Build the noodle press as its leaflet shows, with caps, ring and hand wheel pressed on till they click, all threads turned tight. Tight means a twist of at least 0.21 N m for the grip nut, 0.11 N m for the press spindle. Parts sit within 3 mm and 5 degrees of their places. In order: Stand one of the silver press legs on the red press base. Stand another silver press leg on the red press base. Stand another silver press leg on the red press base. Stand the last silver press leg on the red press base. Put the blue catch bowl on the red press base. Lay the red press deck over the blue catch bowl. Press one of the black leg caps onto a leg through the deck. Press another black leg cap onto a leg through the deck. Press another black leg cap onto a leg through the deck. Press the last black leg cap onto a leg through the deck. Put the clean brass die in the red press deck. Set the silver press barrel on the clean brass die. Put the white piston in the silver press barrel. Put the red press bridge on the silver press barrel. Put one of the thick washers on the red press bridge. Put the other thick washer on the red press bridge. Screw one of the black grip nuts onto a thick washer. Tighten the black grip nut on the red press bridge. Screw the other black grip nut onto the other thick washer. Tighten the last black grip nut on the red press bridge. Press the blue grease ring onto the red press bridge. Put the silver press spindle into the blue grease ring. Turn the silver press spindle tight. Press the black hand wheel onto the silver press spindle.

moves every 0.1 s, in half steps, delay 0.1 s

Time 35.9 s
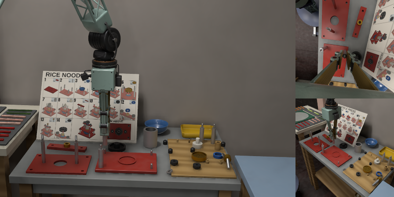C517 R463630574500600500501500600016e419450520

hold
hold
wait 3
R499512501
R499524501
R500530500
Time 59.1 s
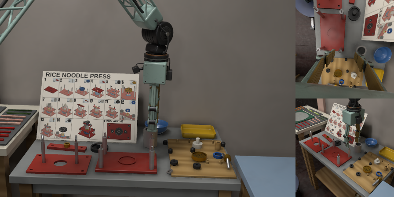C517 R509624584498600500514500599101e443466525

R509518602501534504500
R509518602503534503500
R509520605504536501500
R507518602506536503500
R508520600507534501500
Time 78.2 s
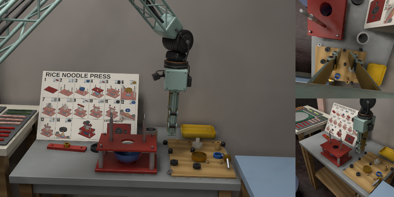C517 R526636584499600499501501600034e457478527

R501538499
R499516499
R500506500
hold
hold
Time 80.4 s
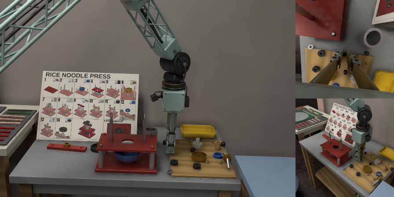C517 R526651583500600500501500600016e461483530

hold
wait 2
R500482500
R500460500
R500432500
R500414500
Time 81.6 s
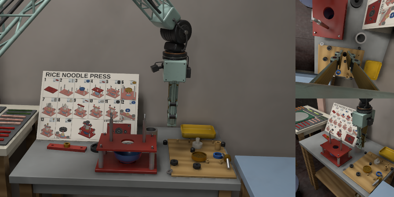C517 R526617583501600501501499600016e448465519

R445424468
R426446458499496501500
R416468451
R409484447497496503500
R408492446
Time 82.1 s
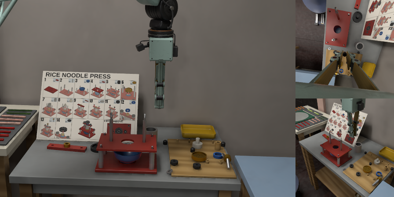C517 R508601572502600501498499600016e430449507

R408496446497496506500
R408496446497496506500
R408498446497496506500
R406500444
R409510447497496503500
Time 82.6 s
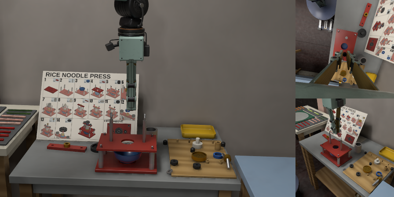C517 R483600558502600501494499600016e413438495

R412524450
R427550460499498504500
R445572468497498506500
R470578482
R487570493
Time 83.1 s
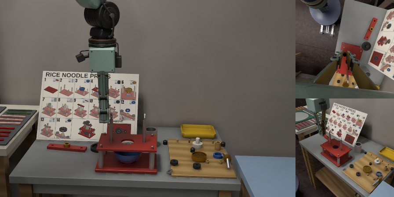C517 R463612547501600500492500600016e410437495

R499552499
R500534500
R499514499
hold
hold
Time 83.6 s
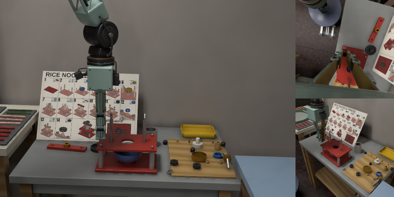C517 R462623546500600500492500600016e415440500

hold
hold
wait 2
R500514500
R500528500
R500532500
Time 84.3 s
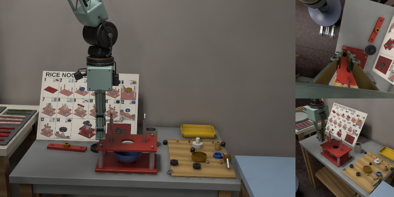C517 R462625546500600500492500600016e416442502

R500524500
R500518500
R500512500
R500506500
hold
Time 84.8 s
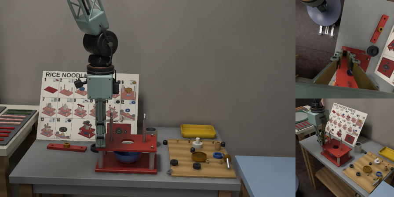C517 R462630546500600500492500600016e419443505

hold
R500508500
R500514500
R500516500
R500518500
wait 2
R500510500
R500504500
hold
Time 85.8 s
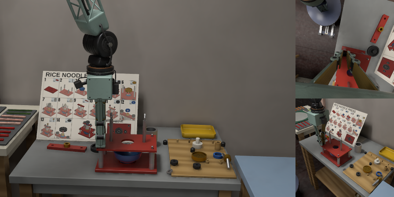C517 R462630546500600500492500600016e419444505

R500502500
hold
hold
hold
R500500500500498500514
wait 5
R500482500500502500504
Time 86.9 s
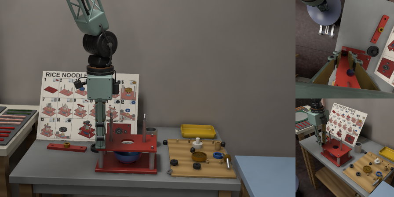C517 R462630546500600500491500600030e419444505

R500460500
R499430499
R500410500
R503396503499498501500
R513398507499494501500
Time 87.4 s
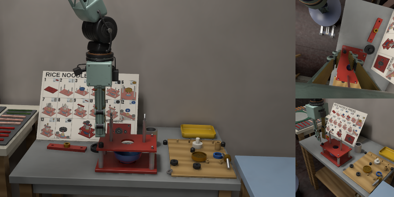C517 R462613546501600500492500600034e407435493

R536414518499488501500
R561434529499480501500
R582466542499472501500
R594490544500468500500
R601510549499466499500
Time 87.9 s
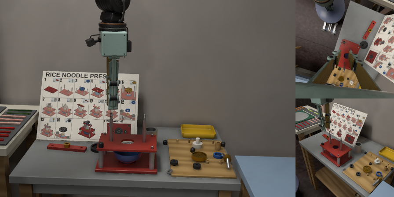C517 R476595553499600500474500597034e411437493

R599516547500466497500
R601518549501466499500
R598518546503466497500
R599518550501466496500
R599516547501466496500
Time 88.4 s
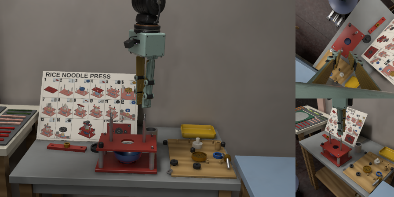C517 R503598566498600499445500583034e431449506

R599518547501466496500
R598520546504466496500
R598520549504466496500
R599522547503468494500
R595536546501468496500
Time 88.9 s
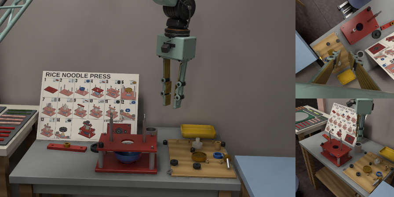C517 R530602578498600499421499562034e450466516

R587552540501470496500
R568576533504478496500
R547592524504484496500
R527604512
R510606504503496494500
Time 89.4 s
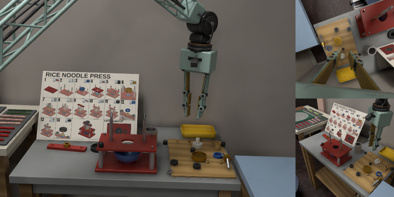C517 R548620587498600499410498543034e466485526

R501596501
R499580501
R500558500
R499536499
R499516499
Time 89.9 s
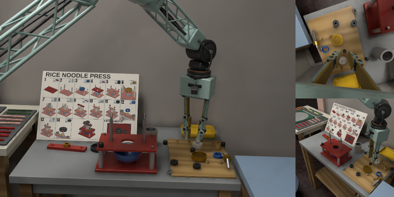C517 R549642587499600500409500542034e470492529

hold
hold
hold
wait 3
R500510500
R500520497
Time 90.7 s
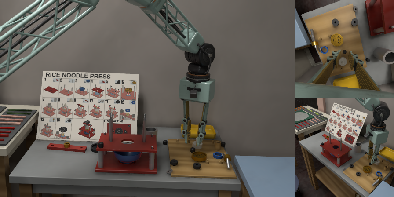C517 R549643587500600500409500542034e470493529

R500530497
R500532497
R500528500
R500518500
R500506500
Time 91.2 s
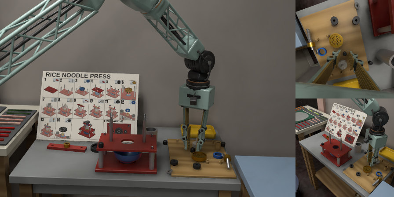C517 R549651587500600500409500542034e472496530

hold
hold
R500500500500502500474
hold
hold
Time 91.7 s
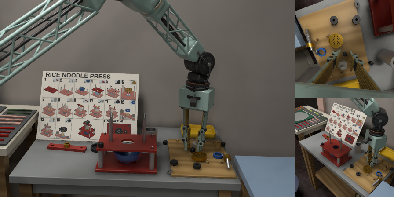C517 R549651587500600500410500543034e472496530

hold
hold
hold
hold
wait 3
R496486499
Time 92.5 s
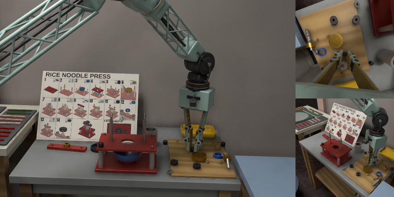C517 R549651587500600500410500543016e472496530

R487472499500504500500
R466458495500514500500
R442454491499524501500
R422448488499530501500
R412446487499534501500
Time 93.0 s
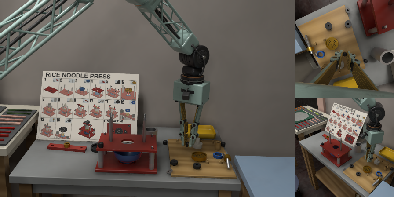C517 R539642585501600501416500555016e462483527

R409448484497538503500
R407448484499538504500
R408448485497538506500
R408448485497538506500
R408450485499536504500
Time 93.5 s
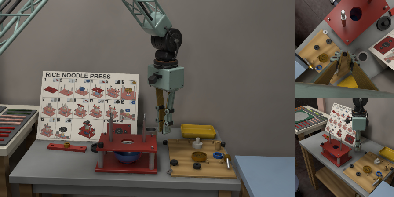C517 R514627582502600501441501581016e443464521

R408448485499536504500
R407446484499538504500
R407448484497538506500
R407448484499538507500
R408450485500538506500
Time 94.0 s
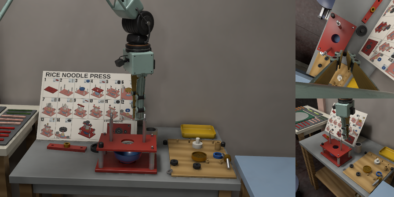C517 R488613578502600501473500596016e423448513

R408460485499538504500
R409476487499536504500
R425510488497530506500
R445542491497522506500
R470566496499512504500
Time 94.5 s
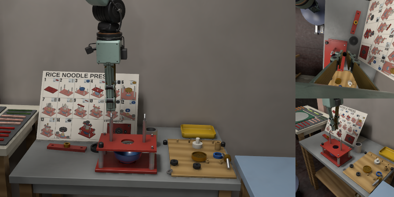C517 R465608574502600500505500600016e410442509

R487568499500506503500
R497554500
R501534501
R500516500
hold
